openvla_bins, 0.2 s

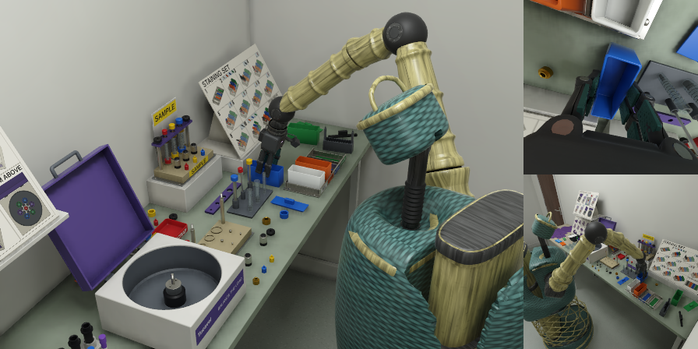R 16 -27 2103, -21 78 59, -43 47 -77, 42. Base. Camera 1922, -2 -86 -52

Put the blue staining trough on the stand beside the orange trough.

128 128 128 128 128 128 83 128 128 128
